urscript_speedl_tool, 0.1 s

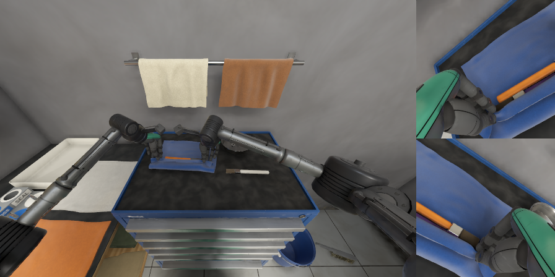R -16 429 417, -10 99 -12, 8 13 99, 0, tips 15 39 126, 20 51 126, 4 50 125, -13 47 121, -28 49 109. L -215 428 432, 7 99 -14, -10 -13 -99, 0, tips 15 -38 126, 21 -52 126, 4 -51 125, -12 -47 122, -27 -49 110. Base. Head 0 36. Camera 581, 0 61 79, 100 0 0

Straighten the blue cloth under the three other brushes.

speedl(in_tool([0.000, 0.005, 0.005, 0.04, 0.00, 0.05]), a=5) # right
rq_move(255) # right
set_thumb([0.000, 0.000, 0.000]) # right
set_index([0.000, 0.000, 0.000]) # right
set_middle([0.000, 0.000, 0.000]) # right
set_ring([0.000, 0.000, 0.000]) # right
set_little([0.000, 0.000, 0.000]) # right
speedl(in_tool([0.004, -0.011, -0.001, -0.04, 0.05, 0.00]), a=5) # left
rq_move(255) # left
set_thumb([0.000, 0.000, 0.000]) # left
set_index([0.000, 0.000, 0.000]) # left
set_middle([0.000, 0.000, 0.000]) # left
set_ring([0.000, 0.000, 0.000]) # left
set_little([0.000, 0.000, 0.000]) # left
set_base([0.000, 0.000, 0.00])
set_head([0.00, 0.00])
